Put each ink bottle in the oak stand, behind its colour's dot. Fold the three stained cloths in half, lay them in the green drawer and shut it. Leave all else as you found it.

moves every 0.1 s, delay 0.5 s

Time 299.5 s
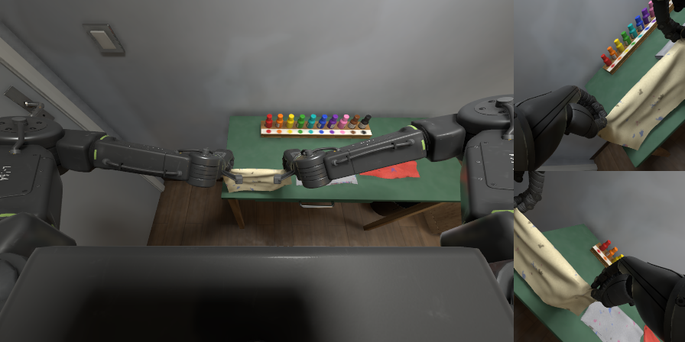C562 R526635326500600501487499599000t514537603i519548605m504545604r492536547l482535542e598559302 L477635327500600500484500401000t514461601i519451605m505454603r492464547l482465543e401567300 E500562

hold
hold
hold
hold
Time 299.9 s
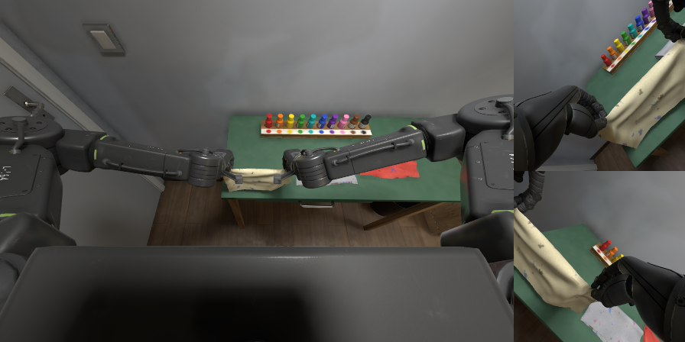C562 R526635326500600501487499599000t514537603i519548605m504545604r492536547l482535542e598559302 L477635327500600500484500401000t514461601i519451605m505454603r492464547l482465543e401567300 E500562

hold
hold
hold
hold
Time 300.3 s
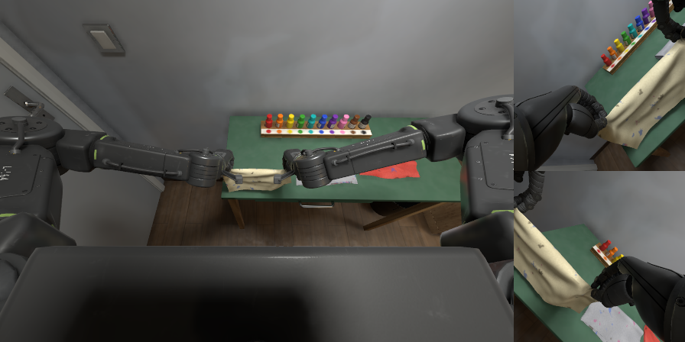C562 R526635326500600501487499599000t514537603i519548605m504545604r492536547l482535542e598559302 L477635327500600500484500401000t514461601i519451605m505454603r492464547l482465543e401567300 E500562

hold
R500504501 L500504501
R500509503 L500509503
R500513505 L499513506
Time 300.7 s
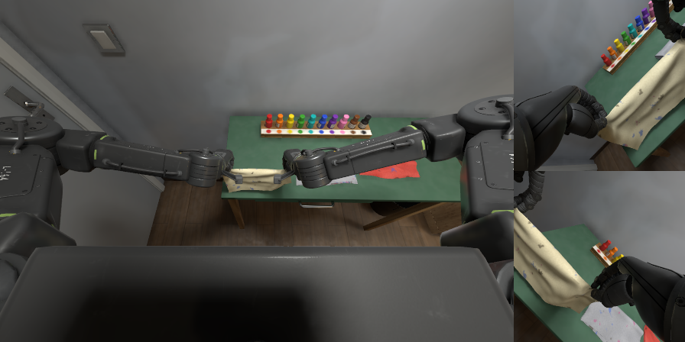C562 R526635326500600501487499599000t514537603i519548605m504545604r492536547l482535542e598559302 L477635327500600500484500401000t514461601i519451605m505454603r492464547l482465543e401567300 E500562

R500514508 L499514508
R500515511 L500515511
R500516514 L500516514
R501516516e493504504 L500516516
R501516516 L500516517
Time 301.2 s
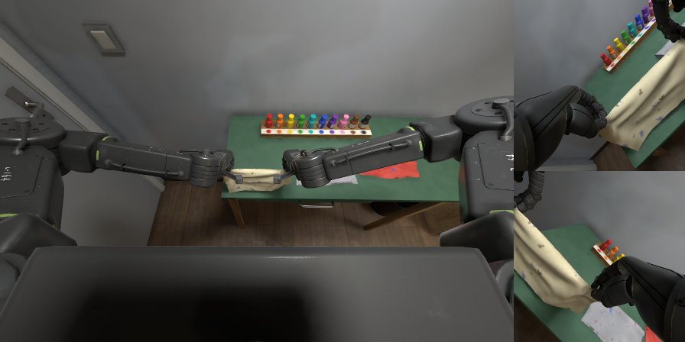C562 R526638328500600500487500599000t514537603i519548605m504545604r492536547l482535542e597561302 L477638328500600500485500401000t514461601i519451605m505454603r492464547l482465543e402568300 E500562

R501516517 L500516517e509503505
R500516517 L500516517
R500516517 L500516517
R500516517 L500516516
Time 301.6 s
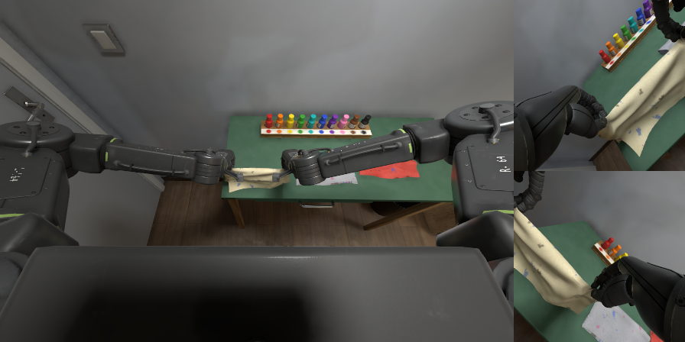C562 R526643332500600500487500599000t514537603i519548605m504545604r492536547l482535542e596563302 L477644333500600500484500401000t514461601i519451605m505454603r492464547l482465543e403571301 E500562

R500516517 L500515516
R501515517 L499516517
R501515517 L499516517
R501516516 L500516517
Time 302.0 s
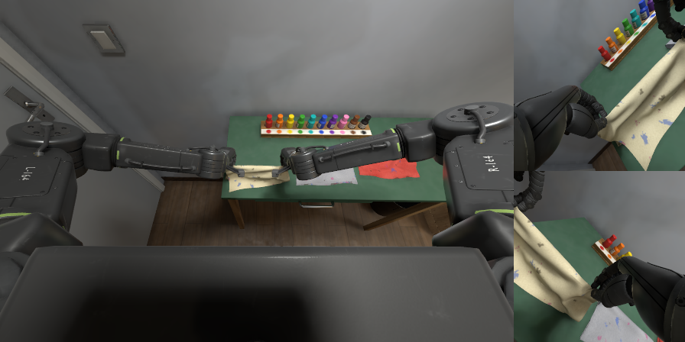C562 R526650339500600500487500599000t514537603i519548605m504545604r492536547l482535542e593566304 L477650339500600500484500401000t514461601i519451605m505454603r492464547l482465543e406572302 E500562

R501516517 L500515517
R500515517e487506505 L500515517
R500513516 L499514516
R500511515 L500512514e512503505
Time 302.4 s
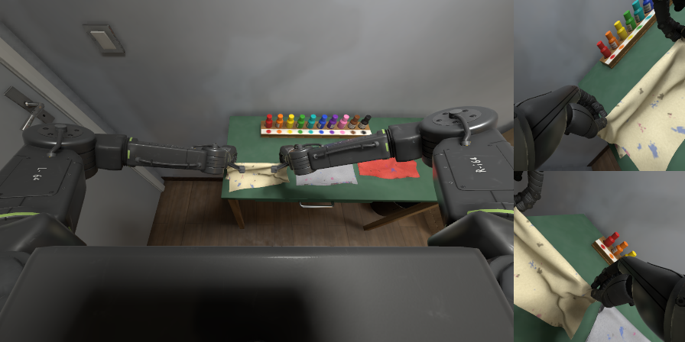C562 R527656345500600500487500599000t514537603i519548605m504545604r492536547l482535542e590569305 L477656345500600500484500401000t514461601i519451605m505454603r492464547l482465543e409575303 E500562

R500510513 L500510513
R501509512 L500508513
R500509512 L500508512
R501508513 L500508513
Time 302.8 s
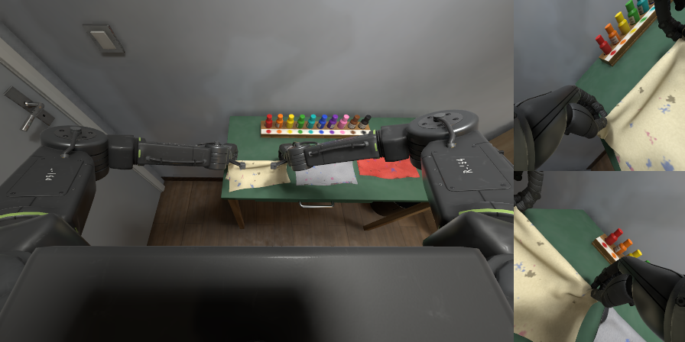C562 R527661351500600500487500599000t514537603i519548605m504545604r492536547l482535542e586571306 L477661352500600500484500401000t514461601i519451605m505454603r492464547l482465543e413578304 E500562

R500508513 L500508513
R500507513 L500508513
R500507511 L500507511
R500506510 L500506509
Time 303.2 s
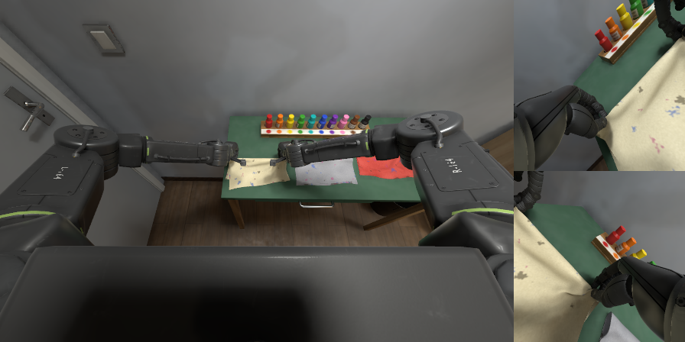C562 R527665356500600500487500599000t514537603i519548605m504545604r492536547l482535542e583573307 L477665357500600500484500401000t514461601i519451605m505454603r492464547l482465543e417579305 E500562

L500503506
hold
hold
R500500499
